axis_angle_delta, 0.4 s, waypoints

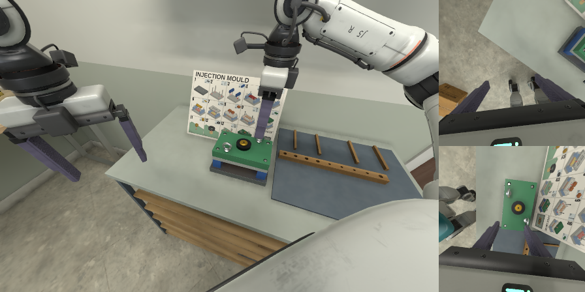R 414 -283 230, 1 0 -100, 72 -70 1, 70. L 436 115 223, 0 0 -100, 0 -100 0, 128. Base. Camera 145 -32 489, 65 -28 -70, -39 -92 0

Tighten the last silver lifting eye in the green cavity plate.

right position: -2.4 2.4 2.0; rotation: 0.44 0.58 0.68 0.9; gripper: 10.0
left position: 0.0 0.0 0.0
